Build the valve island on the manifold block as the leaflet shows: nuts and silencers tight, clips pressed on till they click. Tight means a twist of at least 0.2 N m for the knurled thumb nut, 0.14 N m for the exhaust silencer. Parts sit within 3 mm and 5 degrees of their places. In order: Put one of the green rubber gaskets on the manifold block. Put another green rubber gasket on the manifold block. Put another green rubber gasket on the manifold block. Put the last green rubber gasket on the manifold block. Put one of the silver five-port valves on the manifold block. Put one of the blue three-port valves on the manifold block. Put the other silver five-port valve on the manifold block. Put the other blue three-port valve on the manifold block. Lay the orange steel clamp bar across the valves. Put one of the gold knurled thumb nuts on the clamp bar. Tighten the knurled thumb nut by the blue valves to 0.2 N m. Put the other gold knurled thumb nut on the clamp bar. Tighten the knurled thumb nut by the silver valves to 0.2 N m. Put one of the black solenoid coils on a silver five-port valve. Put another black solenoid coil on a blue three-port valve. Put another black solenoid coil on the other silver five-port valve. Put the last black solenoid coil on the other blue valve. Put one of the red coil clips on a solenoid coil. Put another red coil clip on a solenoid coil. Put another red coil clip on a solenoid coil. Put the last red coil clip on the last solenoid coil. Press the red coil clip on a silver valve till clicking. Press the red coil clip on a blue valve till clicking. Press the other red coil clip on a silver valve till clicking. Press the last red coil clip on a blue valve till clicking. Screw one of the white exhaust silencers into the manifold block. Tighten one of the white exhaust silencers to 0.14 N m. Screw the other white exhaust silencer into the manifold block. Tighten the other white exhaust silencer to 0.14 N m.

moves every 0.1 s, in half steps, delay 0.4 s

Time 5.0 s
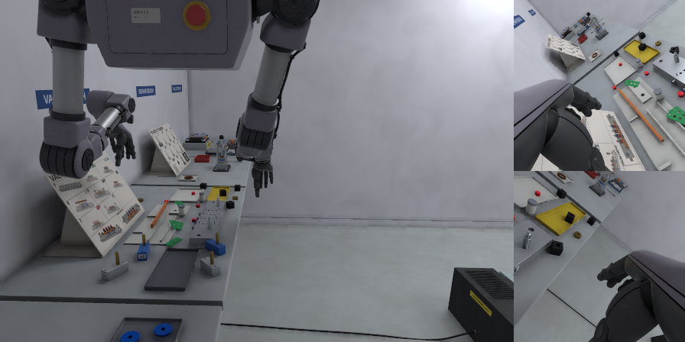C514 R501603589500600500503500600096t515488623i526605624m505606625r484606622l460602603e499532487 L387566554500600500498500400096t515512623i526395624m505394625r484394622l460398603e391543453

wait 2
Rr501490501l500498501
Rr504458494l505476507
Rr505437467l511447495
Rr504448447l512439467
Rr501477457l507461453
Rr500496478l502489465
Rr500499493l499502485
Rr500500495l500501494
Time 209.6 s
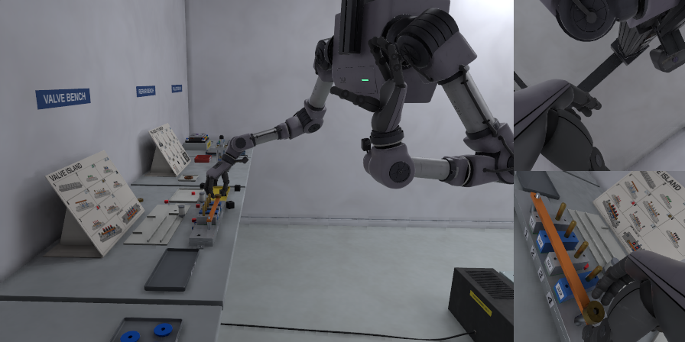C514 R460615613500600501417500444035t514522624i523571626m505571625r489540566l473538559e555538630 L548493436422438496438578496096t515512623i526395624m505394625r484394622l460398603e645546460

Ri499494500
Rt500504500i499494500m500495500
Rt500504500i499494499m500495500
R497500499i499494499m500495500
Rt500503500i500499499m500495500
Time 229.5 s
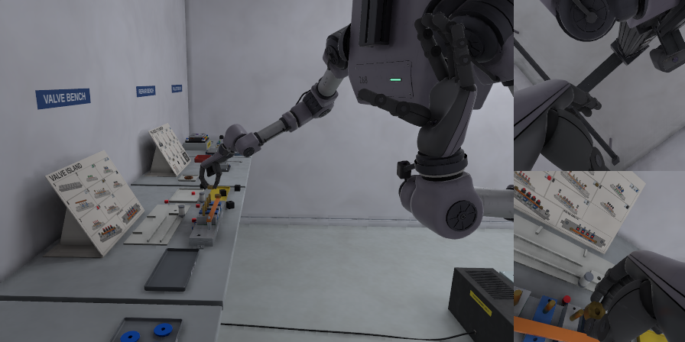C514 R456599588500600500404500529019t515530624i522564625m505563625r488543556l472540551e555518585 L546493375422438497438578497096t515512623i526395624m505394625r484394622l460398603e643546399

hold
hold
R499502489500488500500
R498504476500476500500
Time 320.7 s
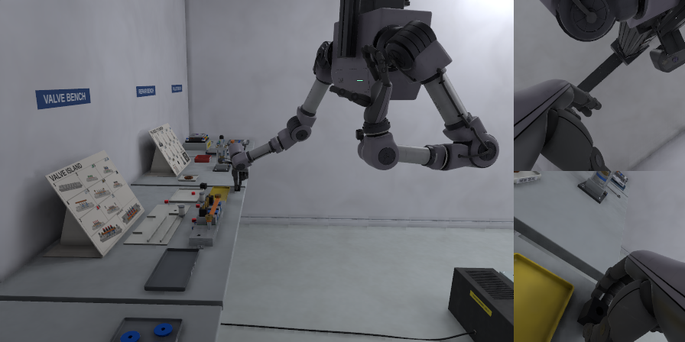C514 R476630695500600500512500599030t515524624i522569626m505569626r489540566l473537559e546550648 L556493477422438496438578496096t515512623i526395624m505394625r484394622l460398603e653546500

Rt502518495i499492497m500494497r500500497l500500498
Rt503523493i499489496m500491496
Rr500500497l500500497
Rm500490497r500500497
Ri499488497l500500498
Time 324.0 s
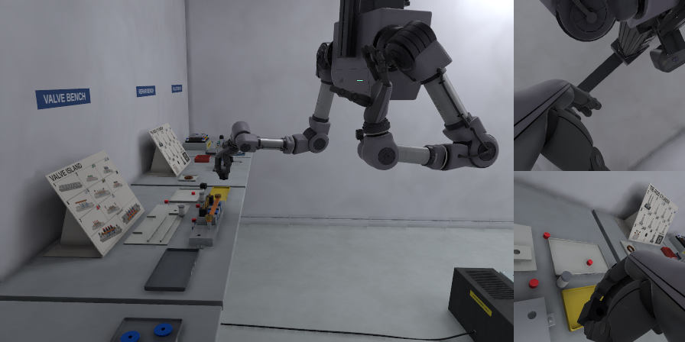C514 R463600636500600500429500570023t514527624i522564625m505565625r488542556l472540551e562560630 L556493477422438496438578497096t515512623i526395624m505394625r484394622l460398603e653546501

R481500424500464500500
R480498422498464501500
R483500423498466501500
R482500421498466501500
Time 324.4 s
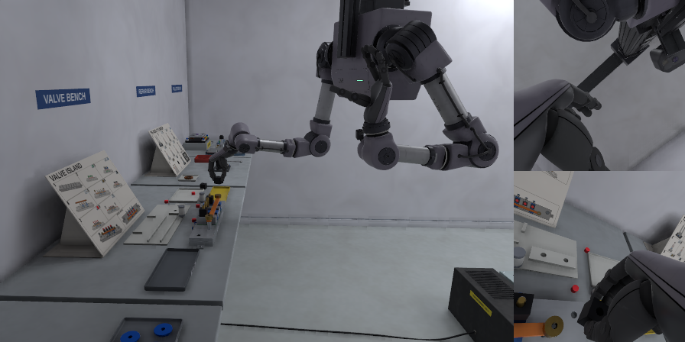C514 R459600619500600500413500549023t514527624i522564625m505565625r488542556l472540551e561562617 L556493477422438496438578497096t515512623i526395624m505394625r484394622l460398603e653546501

R482500426500468500500
R487504443500474500500
R492508461498482501500
R497506481498490501500
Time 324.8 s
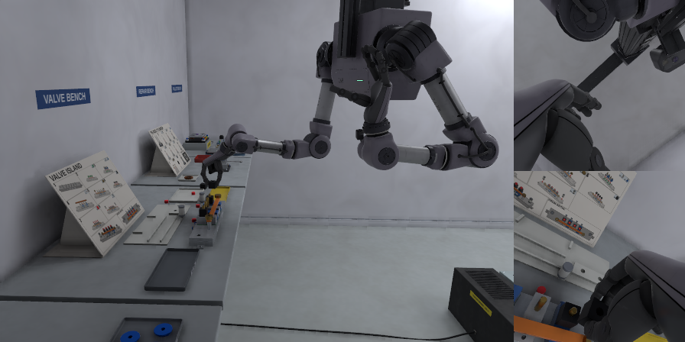C514 R455600602500600500403500524023t514527624i522564625m505565625r488542556l472540551e559562605 L556493477422438496438578497096t515512623i526395624m505394625r484394622l460398603e653546501

hold
hold
hold
R500508500500502500500
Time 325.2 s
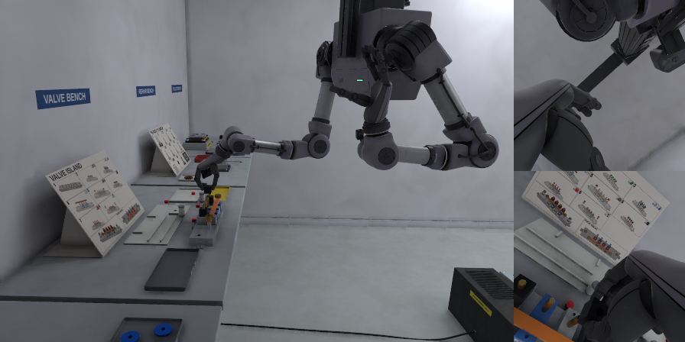C514 R452601589500600500400500504023t514527624i522564625m505565625r488542556l472540551e556560598 L556493477422438496438578496096t515512623i526395624m505394625r484394622l460398603e653546500

R500518500
R502518499
R502512499
R500510500
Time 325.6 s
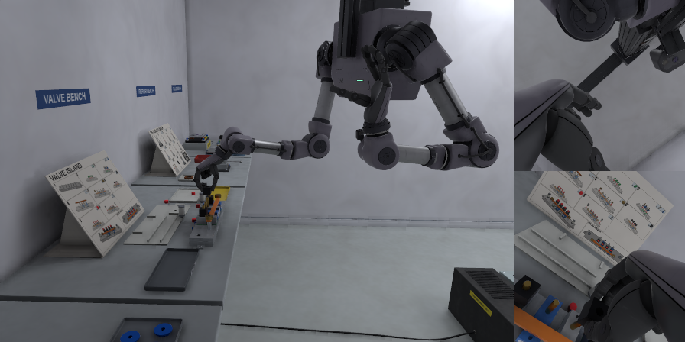C514 R452601588500600500400500503023t514527624i522564625m505565625r488542556l472540551e556560598 L556493477422438496438578496096t515512623i526395624m505394625r484394622l460398603e653546500

R500510500
R500506500
hold
hold
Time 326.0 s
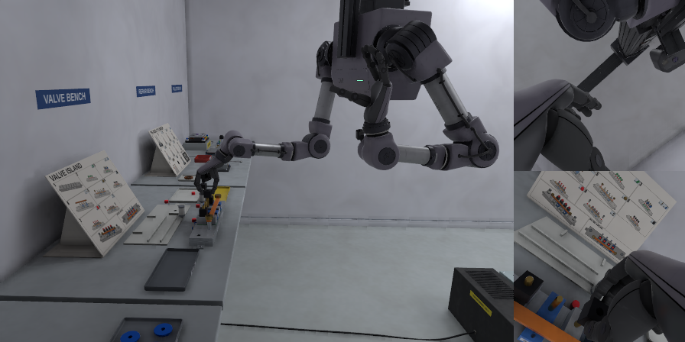C514 R452605588500600500400500503023t514527624i522564625m505565625r488542556l472540551e557560598 L556493477422438496438578496096t515512623i526395624m505394625r484394622l460398603e653546500

R500512500
R500526500
R500530500
R500528500
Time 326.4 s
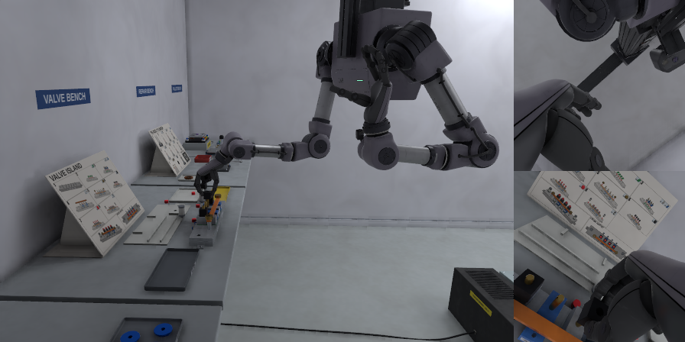C514 R452606588500600500400500503023t514527624i522564625m505565625r488542556l472540551e557561598 L556493477422438496438578496096t515512623i526395624m505394625r484394622l460398603e653546500

R500524500
R500518500
R500510500t504521494i499489497r500501500
hold
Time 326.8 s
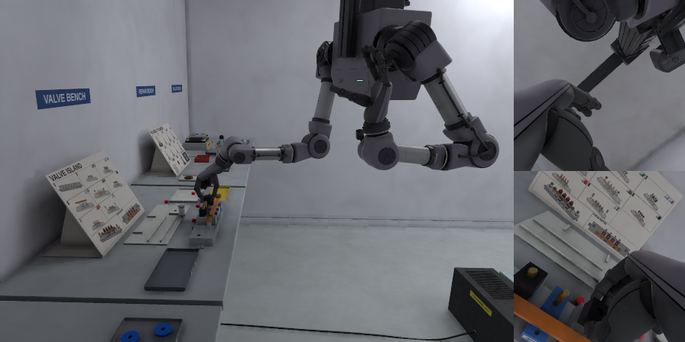C514 R452611588500600500400500503023t514527624i522564625m505565625r488542556l472540551e557561598 L556493477422438496438578496096t515512623i526395624m505394625r484394622l460398603e653546500

hold
Rt502516495i499491497m500493497
Rt500505499i500497499m500497499
Rt499500500i500500499m500501500
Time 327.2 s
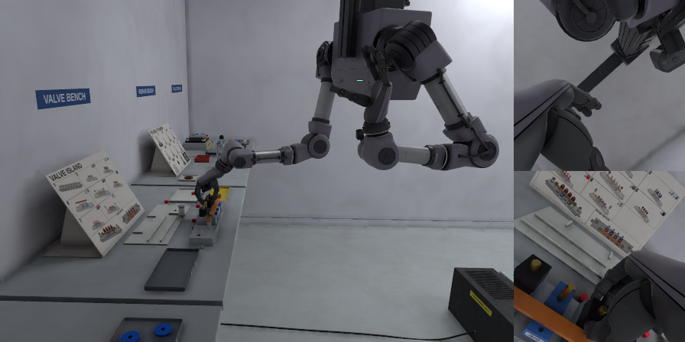C514 R452615588500600500400500503023t515527624i522564626m505565625r488543556l472540551e557561599 L556493477422438496438578496096t515512623i526395624m505394625r484394622l460398603e653546500

Rt499499500i500501500
Rm500501500
Rt500499500i500501500m500501500
Rt500498500i500503500m500503500
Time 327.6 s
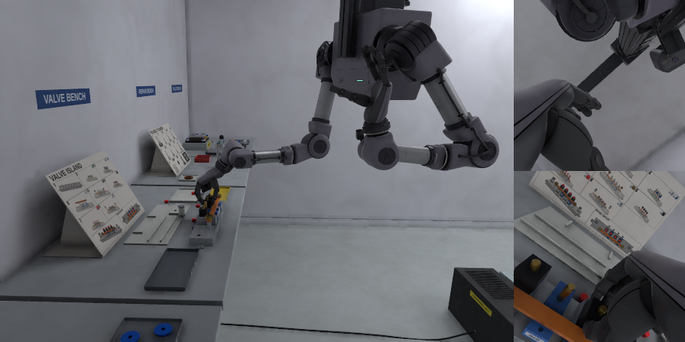C514 R452615588500600500400500503024t515526624i522565626m505565625r488543556l472540551e557561599 L556493477422438496438578496096t515512623i526395624m505394625r484394622l460398603e653546500

Rt501494500i501507500m500506500r500498503l500499502
Rt500496500i501506500r500499505l500499504
Rt500498500i500503500r500499505l500499504
R500496500t500501500r500499506l500499505
